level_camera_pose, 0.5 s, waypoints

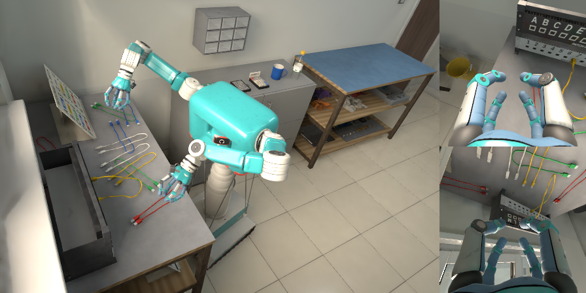R -342 842 1157, -25 82 -52, 40 -40 -82, 36, tips 0 -25 123, 25 0 123, 0 24 123, -24 0 124. L -65 947 767, -50 67 -55, -84 -54 11, 36, tips 0 25 123, 24 0 124, 0 -25 123, -25 0 123. Base. Camera 1164, 10 66 75, 99 -14 0
R415710539475582448540460418036t500500500i500500500m500500500r500500500 L484737442450567445416446511036t500500500i500500500m500500500r500500500 B500500500

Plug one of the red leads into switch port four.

Rm500501500 L459763448453568444415447507037
